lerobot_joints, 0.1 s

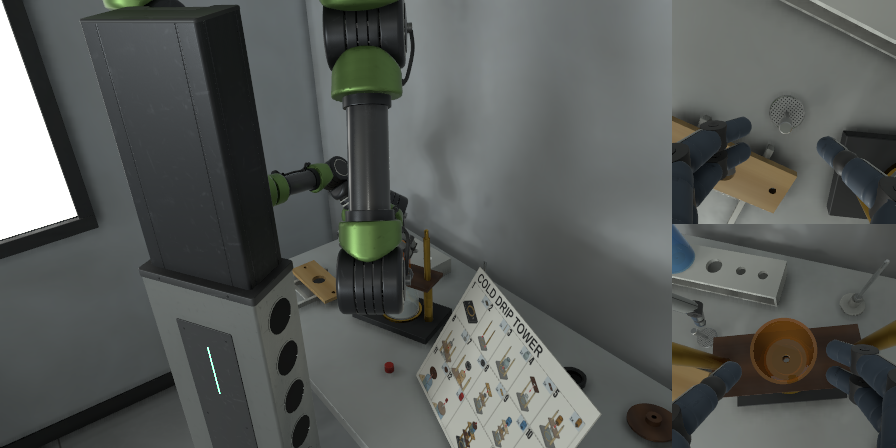R joints -21 -36 123 30 -43 93, 356 -116 945, 56 -8 -82, -15 -99 0, 69, tips 0 -44 145, 12 42 147, -12 42 147. L joints -14 10 70 38 -78 87, 492 55 819, 2 5 -100, -16 -99 -5, 53, tips 0 36 146, 12 -34 147, -12 -34 147. Torso joints 767. Base. Camera -739 -634 1690, 75 46 -48, 47 -88 -10
{"right_j1.pos": -21.3, "right_j2.pos": -36.1, "right_j3.pos": 123.4, "right_j4.pos": 29.7, "right_j5.pos": -43.5, "right_j6.pos": 93.3, "right_grip.pos": 54, "right_thumb_x.pos": 0.0, "right_thumb_y.pos": -43.6, "right_thumb_z.pos": 145.5, "right_index_x.pos": 11.5, "right_index_y.pos": 42.1, "right_index_z.pos": 146.7, "right_middle_x.pos": -11.5, "right_middle_y.pos": 41.9, "right_middle_z.pos": 146.6, "left_j1.pos": -14.2, "left_j2.pos": 9.6, "left_j3.pos": 69.8, "left_j4.pos": 38.0, "left_j5.pos": -77.7, "left_j6.pos": 87.2, "left_grip.pos": 42, "left_thumb_x.pos": 0.0, "left_thumb_y.pos": 35.7, "left_thumb_z.pos": 145.9, "left_index_x.pos": 11.5, "left_index_y.pos": -34.5, "left_index_z.pos": 146.9, "left_middle_x.pos": -11.5, "left_middle_y.pos": -34.5, "left_middle_z.pos": 146.9, "t1.pos": 767.2, "forward.pos": 0.0, "left.pos": 0.0, "turn_left.pos": 0.0}

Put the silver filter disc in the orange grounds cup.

{"right_j1.pos": -23.4, "right_j2.pos": -38.1, "right_j3.pos": 126.5, "right_j4.pos": 27.3, "right_j5.pos": -43.5, "right_j6.pos": 96.8, "right_grip.pos": 55, "right_thumb_x.pos": 0.0, "right_thumb_y.pos": -43.9, "right_thumb_z.pos": 145.5, "right_index_x.pos": 11.5, "right_index_y.pos": 42.3, "right_index_z.pos": 146.7, "right_middle_x.pos": -11.5, "right_middle_y.pos": 41.5, "right_middle_z.pos": 146.6, "left_j1.pos": -14.4, "left_j2.pos": 10.6, "left_j3.pos": 67.6, "left_j4.pos": 38.7, "left_j5.pos": -77.7, "left_j6.pos": 86.7, "left_grip.pos": 22, "left_thumb_x.pos": 0.0, "left_thumb_y.pos": 24.0, "left_thumb_z.pos": 142.9, "left_index_x.pos": 11.5, "left_index_y.pos": -25.4, "left_index_z.pos": 144.9, "left_middle_x.pos": -11.5, "left_middle_y.pos": -25.4, "left_middle_z.pos": 144.9, "t1.pos": 767.2, "forward.pos": 0.0, "left.pos": -0.1, "turn_left.pos": 0.0}
